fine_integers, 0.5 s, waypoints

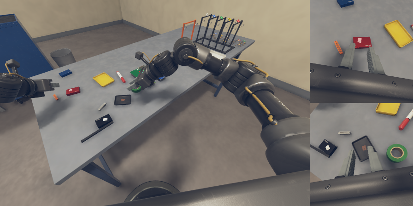R 576 44 120, 25 73 -63, 95 -32 0, 29. L 622 416 125, 79 1 -61, 1 -100 0, 28. Camera 128 -10 488, 65 -9 -75, -14 -99 0
57580,4384,11973,-20021,-14305,-9425,2850,62196,41622,12477,-28169,-101,-13804,2771

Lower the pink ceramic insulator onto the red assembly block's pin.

done
